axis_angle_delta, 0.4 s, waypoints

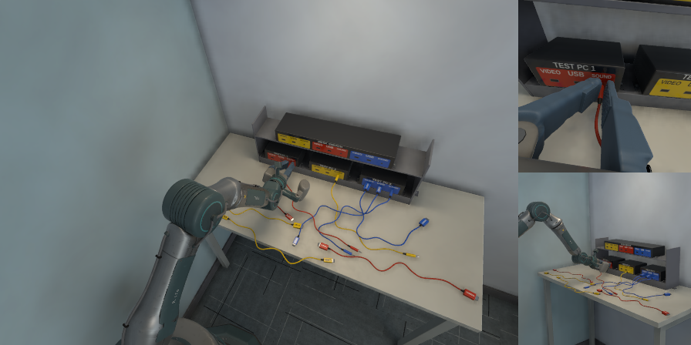R 820 -99 67, 94 -2 -35, -10 -97 -21, 7. Base. Camera 128 -377 945, 54 34 -77, 38 -91 -13

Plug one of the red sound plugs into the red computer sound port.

position: 1.7 0.0 0.3; rotation: -0.03 -1.00 0.08 0.4; gripper: 0.0
base: 0.0 0.0 0.0
